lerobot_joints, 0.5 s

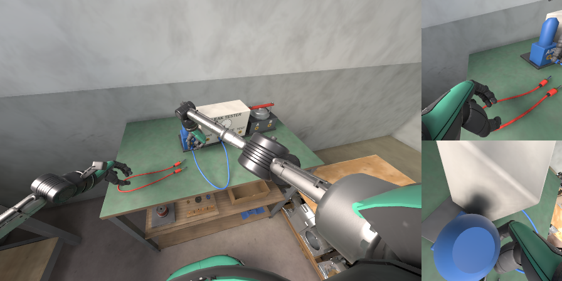R joints 63 2 -53 44 34 -95 119, 598 -68 875, 0 42 -91, 4 -91 -42, 11, tips 13 34 124, 24 59 125, 7 60 125, -10 43 56, -22 42 51. L joints 17 61 -34 112 45 -43 56, 479 211 890, 5 -42 -91, -100 -10 -1, 27, tips 15 -26 124, 24 -67 125, 6 -68 125, -10 -40 66, -21 -39 59. Torso joints 323. Base. Camera 103 -23 1384, 70 -20 -69, -26 -96 1
{"right_j1.pos": 63.4, "right_j2.pos": 2.3, "right_j3.pos": -52.5, "right_j4.pos": 43.9, "right_j5.pos": 33.6, "right_j6.pos": -95.0, "right_j7.pos": 119.2, "right_grip.pos": 11, "right_thumb_x.pos": 12.6, "right_thumb_y.pos": 33.8, "right_thumb_z.pos": 124.1, "right_index_x.pos": 24.3, "right_index_y.pos": 59.3, "right_index_z.pos": 125.1, "right_middle_x.pos": 7.0, "right_middle_y.pos": 60.3, "right_middle_z.pos": 125.5, "right_ring_x.pos": -10.2, "right_ring_y.pos": 42.8, "right_ring_z.pos": 55.7, "right_little_x.pos": -22.0, "right_little_y.pos": 41.9, "right_little_z.pos": 50.9, "left_j1.pos": 17.2, "left_j2.pos": 60.8, "left_j3.pos": -34.3, "left_j4.pos": 112.4, "left_j5.pos": 44.6, "left_j6.pos": -43.2, "left_j7.pos": 55.8, "left_grip.pos": 28, "left_thumb_x.pos": 15.2, "left_thumb_y.pos": -25.6, "left_thumb_z.pos": 124.2, "left_index_x.pos": 23.7, "left_index_y.pos": -67.3, "left_index_z.pos": 125.0, "left_middle_x.pos": 6.1, "left_middle_y.pos": -67.7, "left_middle_z.pos": 125.1, "left_ring_x.pos": -9.8, "left_ring_y.pos": -40.3, "left_ring_z.pos": 66.3, "left_little_x.pos": -20.9, "left_little_y.pos": -39.1, "left_little_z.pos": 59.4, "t1.pos": 322.9, "forward.pos": 0.0, "left.pos": 0.0, "turn_left.pos": 0.0}

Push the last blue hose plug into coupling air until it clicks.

{"right_j1.pos": 62.8, "right_j2.pos": 2.6, "right_j3.pos": -52.6, "right_j4.pos": 45.1, "right_j5.pos": 33.4, "right_j6.pos": -95.1, "right_j7.pos": 119.6, "right_grip.pos": 26, "right_thumb_x.pos": 13.8, "right_thumb_y.pos": 27.3, "right_thumb_z.pos": 124.0, "right_index_x.pos": 24.3, "right_index_y.pos": 67.3, "right_index_z.pos": 125.1, "right_middle_x.pos": 7.0, "right_middle_y.pos": 67.8, "right_middle_z.pos": 125.0, "right_ring_x.pos": -10.2, "right_ring_y.pos": 41.8, "right_ring_z.pos": 59.8, "right_little_x.pos": -21.6, "right_little_y.pos": 40.4, "right_little_z.pos": 53.8, "left_j1.pos": 17.2, "left_j2.pos": 60.7, "left_j3.pos": -34.3, "left_j4.pos": 112.3, "left_j5.pos": 44.6, "left_j6.pos": -43.3, "left_j7.pos": 55.8, "left_grip.pos": 28, "left_thumb_x.pos": 15.3, "left_thumb_y.pos": -25.6, "left_thumb_z.pos": 124.2, "left_index_x.pos": 23.7, "left_index_y.pos": -67.4, "left_index_z.pos": 125.0, "left_middle_x.pos": 6.1, "left_middle_y.pos": -67.9, "left_middle_z.pos": 125.2, "left_ring_x.pos": -9.8, "left_ring_y.pos": -40.2, "left_ring_z.pos": 66.3, "left_little_x.pos": -21.5, "left_little_y.pos": -39.1, "left_little_z.pos": 58.9, "t1.pos": 322.9, "forward.pos": 0.4, "left.pos": 0.0, "turn_left.pos": 0.0}
